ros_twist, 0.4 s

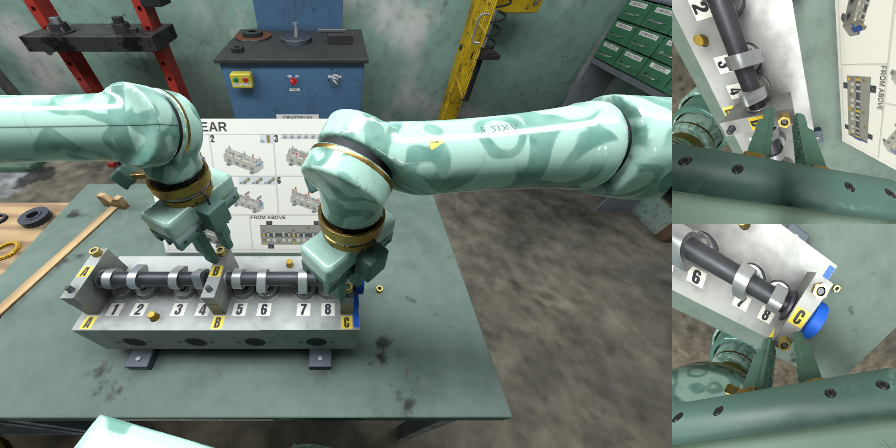R 354 42 185, 0 0 -100, 82 -57 0, 22. L 375 256 184, 0 0 -100, 97 -25 0, 22. Base. Head 12 48. Camera 158 17 535, 65 14 -74, 21 -98 0

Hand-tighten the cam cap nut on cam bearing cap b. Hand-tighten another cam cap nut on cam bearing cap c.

right_twist: {linear: {x: 0.000, y: 0.000, z: 0.000}, angular: {x: 0.00, y: 0.00, z: 2.02}}
right_gripper: {position: 0.022}
left_twist: {linear: {x: 0.000, y: -0.002, z: 0.002}, angular: {x: 0.00, y: 0.00, z: 2.02}}
left_gripper: {position: 0.022}
cmd_vel: {linear: {x: 0.000, y: 0.000}, angular: {z: 0.000}}
head: {pan: 0.00, tilt: 0.00}
